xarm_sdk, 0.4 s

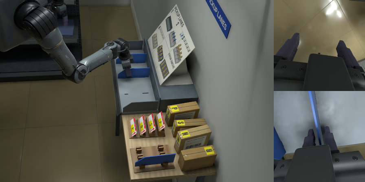R 556 -277 68, 17 -15 -97, -65 -76 0, 26. L 537 315 154, 0 0 -100, 0 -100 0, 94. Base. Camera -573 -1225 1397, 56 43 -71, 66 -75 7
right.set_servo_cartesian([556.2, -277.3, 68.3, 179.8, -13.1, -40.5])
right.set_gripper_position(233)
left.set_servo_cartesian([536.9, 315.0, 153.7, 180.0, 0.0, 0.0])
left.set_gripper_position(850)
base.move(0.0, 0.0, 0.0)

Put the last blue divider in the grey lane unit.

right.set_servo_cartesian([556.1, -276.5, 78.2, 179.8, -13.1, -40.6])
base.move(0.0, -0.1, 0.0)
